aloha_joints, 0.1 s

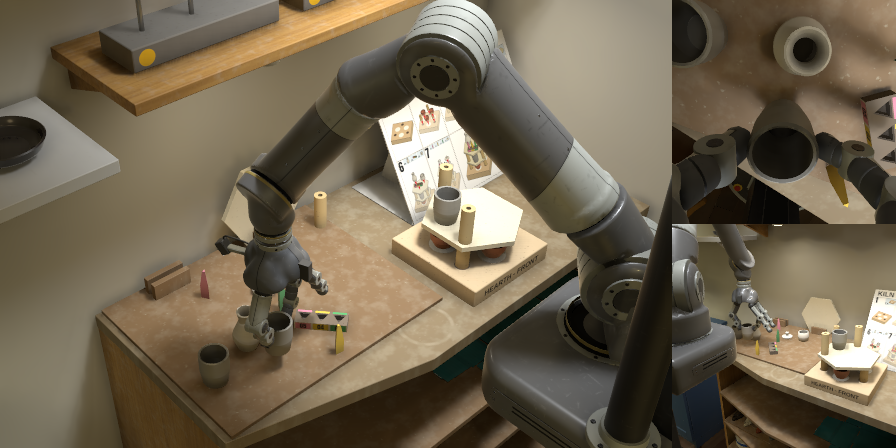R joints -38 36 -15 109 4 43 71, 529 220 104, 0 0 -100, 36 -93 0, 44, tips 0 -36 175, 30 109 169, 0 31 177, -30 110 169. Torso joints 857. Base. Camera -350 920 1163, 58 -55 -60, -69 -73 1
[-0.659, 0.632, -0.269, 1.902, 0.071, 0.743, 1.237, 0.29, 0.000, -0.036, 0.175, 0.030, 0.109, 0.169, 0.000, 0.031, 0.177, -0.030, 0.110, 0.169, 0.857, 0.000, 0.000, 0.000]

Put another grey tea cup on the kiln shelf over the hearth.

[-0.659, 0.633, -0.270, 1.899, 0.069, 0.747, 1.236, 0.19, 0.000, -0.028, 0.174, 0.030, 0.108, 0.170, 0.000, 0.020, 0.175, -0.030, 0.105, 0.172, 0.857, 0.000, 0.000, 0.000]
